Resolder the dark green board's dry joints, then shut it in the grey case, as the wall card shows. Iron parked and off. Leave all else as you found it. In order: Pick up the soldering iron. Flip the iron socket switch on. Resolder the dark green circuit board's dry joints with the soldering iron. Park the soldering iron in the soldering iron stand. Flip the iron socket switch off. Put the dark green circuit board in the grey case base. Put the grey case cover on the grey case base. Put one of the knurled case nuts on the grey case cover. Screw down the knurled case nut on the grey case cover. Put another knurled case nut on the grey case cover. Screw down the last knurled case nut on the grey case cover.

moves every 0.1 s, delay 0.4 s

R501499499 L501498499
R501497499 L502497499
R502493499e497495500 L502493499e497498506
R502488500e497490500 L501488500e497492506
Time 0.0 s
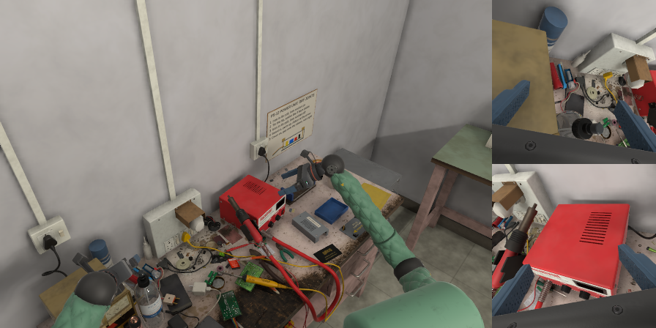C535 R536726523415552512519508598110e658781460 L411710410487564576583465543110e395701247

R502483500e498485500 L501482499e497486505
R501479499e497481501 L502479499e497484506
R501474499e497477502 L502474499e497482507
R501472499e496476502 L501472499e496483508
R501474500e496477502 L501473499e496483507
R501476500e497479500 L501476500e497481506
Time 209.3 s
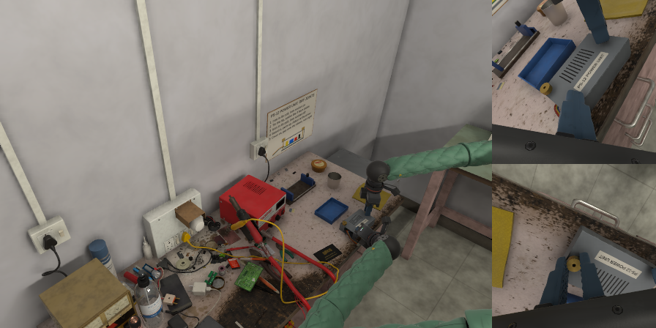C535 R630765523500600500484500401016e755690530 L614765500485548586575562478000e540732359

R500500500500539500500
R501500500500538500500
R501500500500538500500
R501501500500538500500
R501501500500538500500
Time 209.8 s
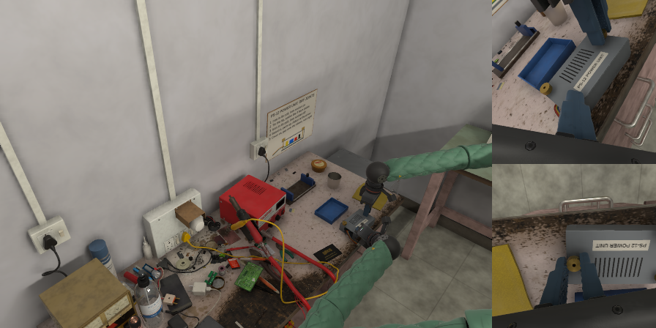C535 R630766523500600500434500424016e755693529 L614765500486548586575562478000e540732359

R501500500500538500500
R501500500500538500500
R501500500500538500500
R501501500500539500500
R501501500500537500500
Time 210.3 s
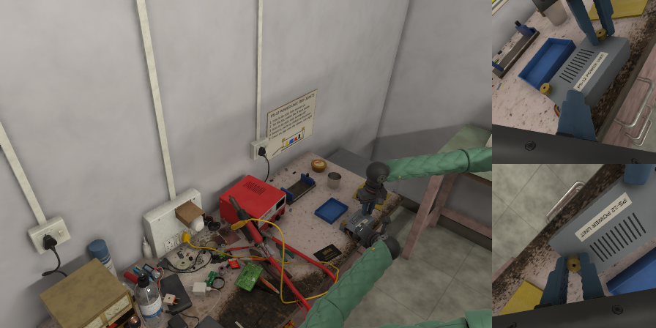C535 R630766523500600500401500484016e755698528 L614765500486548586575562478000e540732359

R501500500500538500500
R501500500500538500500
R501501500500538500500
R501501500500538500500
R501500500500538499500
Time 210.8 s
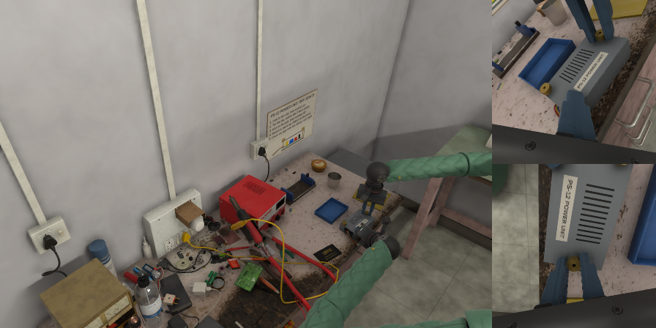C535 R630766523500600500414500551016e756703526 L614765500486548586575562478000e540732359

R501500499500539499500
R501501499500538500500
R501501499500537500500
R501501499500538500500
R501501499500538500500
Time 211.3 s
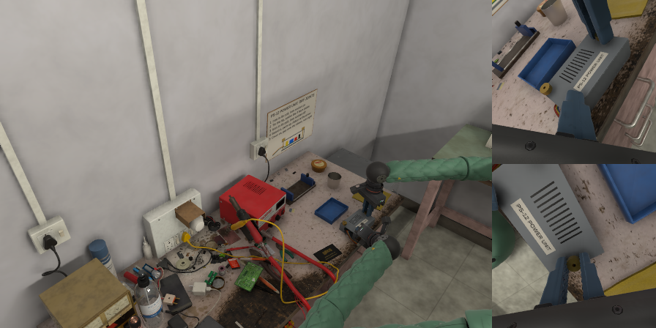C535 R630766523500600499467501594016e756708524 L614765500486548586575562478000e540732359

R501500499500538499500
R501501499500537499500
R501501499500538500500
R501501499500538500500
R501500499500539500500
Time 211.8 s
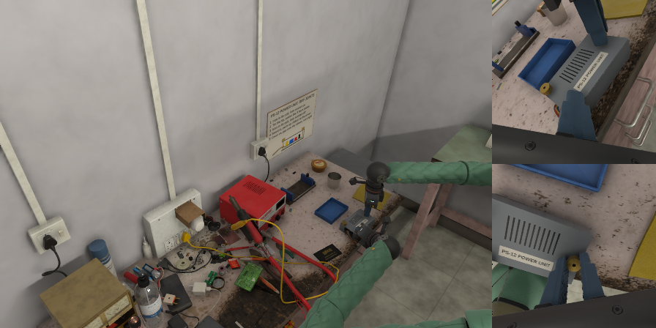C535 R630766523499600500534500594016e756713522 L614765500486548586575562478000e540732359

R501500499500538500500
R501501499500539500500
R501501499500538500500
R501501499500538500500
R501500499499537500500
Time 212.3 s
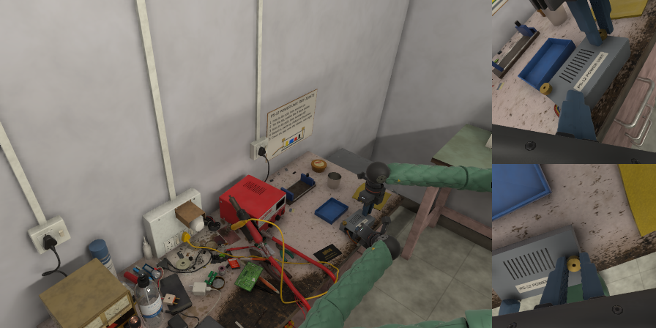C535 R630766523499600500587500550016e756720519 L614765500486548586575562478000e540732359

R501500499499538500500
R500501499500538500500
R500501499500538499500
R500500499500538500500
R500500499500539500500
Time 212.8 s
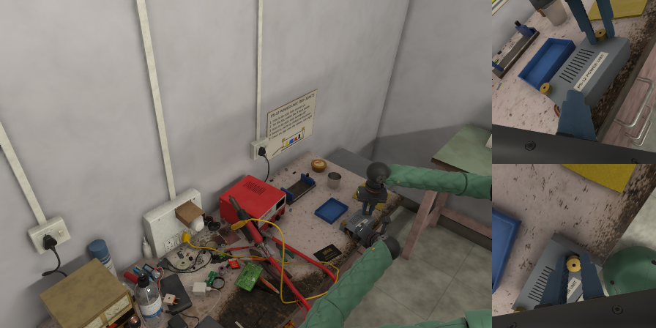C535 R630766523499600500597501476016e755728514 L614765500486548586575562478000e540732359

R500500500500538500500
R500500499499538500500
R500500499500535500500
R500500499500522500500
R500500500500509500500
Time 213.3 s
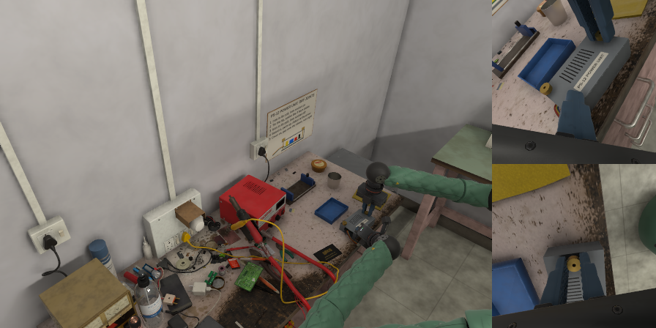C535 R630766523500600500565500424016e753734510 L614765500486548586575562478000e540732359

hold
hold
R500499500500500500500
hold
hold
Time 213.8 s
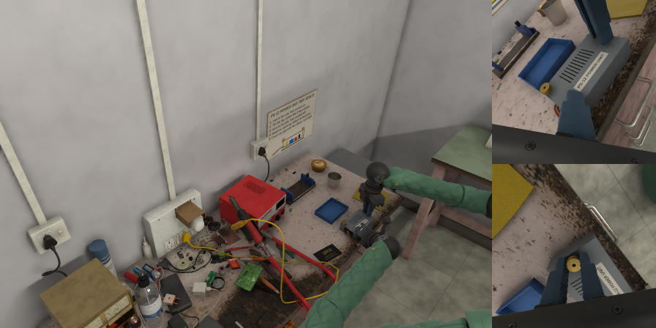C535 R630766523500600500529500404016e751740506 L614765500486548586575562478000e540732359

hold
R500499499500499500512
hold
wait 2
R501498499500498500500
R501499500500481501500
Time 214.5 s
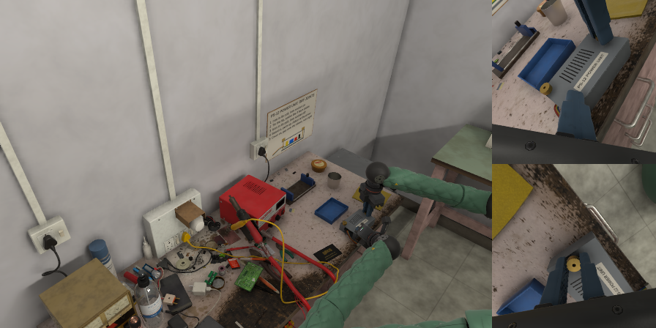C535 R630766523500600500529500404028e751740506 L614765500486548586575562478000e540732359

R500500500500459501500
R500500500500445500500
R500499499500441500500
R501498499500439500500
R501498499500440501500
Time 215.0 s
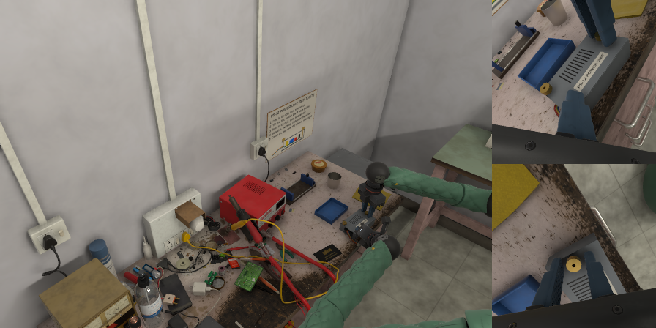C535 R630766523500600500546500411028e752739507 L614765500486548586575562478000e540732359

R501498500500440501500
R500498499500439500500
R500498500500441500500
R500499500500441500500
R500499499500441500500
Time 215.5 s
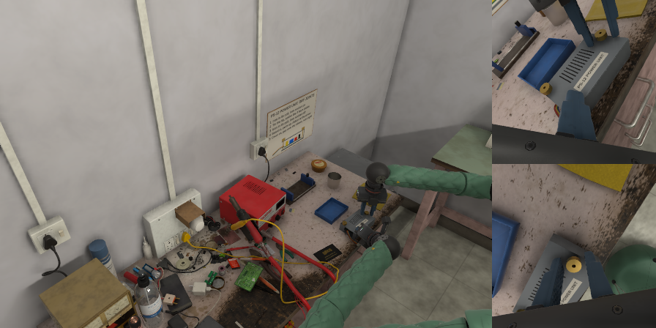C535 R630767523500600500600500498028e755726515 L614765500486548586575562478000e540732359

R500498499500442500500
R500498500500443501500
R501499499500443500500
R501499499500442500500
R500498499500442500500
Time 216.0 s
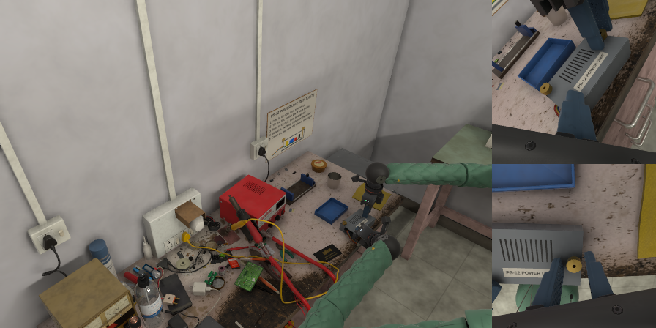C535 R630766523500600500549500587028e756715521 L614765500486548586575562478000e540732359

R500498499499443500500
R500498499500443500500
R501499499500442500500
R500498500500442500500
R500499500500443500500
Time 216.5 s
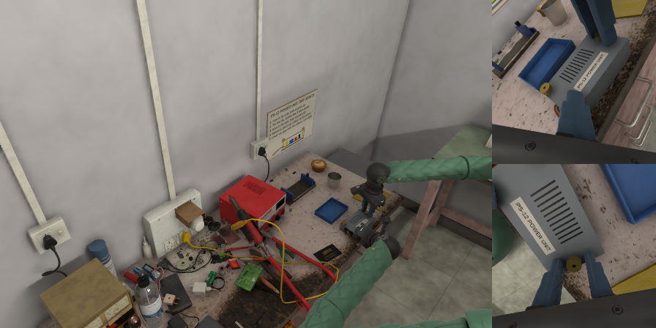C535 R630766523500600500450500586028e756707525 L614765500486548586575562478000e540732359

R500499499500444500500
R501499499500444500500
R500498500500442500500
R501498499500441500500
R500498499500443500500
